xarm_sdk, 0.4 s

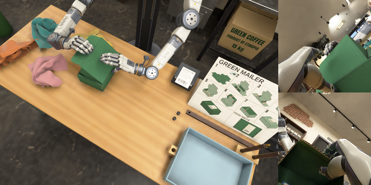R 526 -276 150, 36 88 -30, 10 28 95, 24, tips 15 28 124, 21 67 126, 4 67 126, -13 67 122, -27 68 110. L 569 -177 115, 6 -89 -45, 15 45 -88, 96, tips 15 10 124, 21 -104 124, 4 -104 125, -13 -104 122, -28 -103 103. Base. Camera 1080 -24 884, -43 2 -90, -10 99 7
right.set_servo_cartesian([526.2, -275.6, 149.7, 107.5, 1.0, 158.2])
right.set_gripper_position(213)
right.move_thumb(14.7, 27.8, 124.4)
right.move_index(20.9, 67.2, 125.6)
right.move_middle(3.9, 66.5, 125.6)
right.move_ring(-12.8, 66.6, 121.7)
right.move_little(-27.4, 68.5, 109.6)
left.set_servo_cartesian([569.0, -177.2, 114.5, -116.8, 9.3, 178.9])
left.set_gripper_position(850)
left.move_thumb(15.3, 10.1, 123.7)
left.move_index(21.2, -104.4, 124.4)
left.move_middle(4.2, -103.8, 125.5)
left.move_ring(-12.7, -104.2, 122.1)
left.move_little(-27.8, -103.0, 103.0)
base.move(0.0, 0.0, 0.0)

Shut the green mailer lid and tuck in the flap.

right.set_servo_cartesian([525.0, -281.1, 140.7, 118.0, 1.7, 158.5])
right.set_gripper_position(261)
right.move_thumb(14.6, 24.8, 124.4)
right.move_index(20.9, 69.3, 125.6)
right.move_middle(3.9, 69.8, 125.6)
right.move_ring(-11.8, 69.0, 121.8)
right.move_little(-27.4, 70.9, 108.6)
left.set_servo_cartesian([567.5, -181.9, 112.1, -121.8, 11.0, 178.0])
left.set_gripper_position(846)
left.move_thumb(15.4, 9.4, 123.7)
left.move_index(21.2, -104.7, 124.7)
left.move_middle(4.3, -103.7, 125.3)
left.move_ring(-12.6, -104.4, 122.0)
left.move_little(-27.7, -103.5, 102.8)
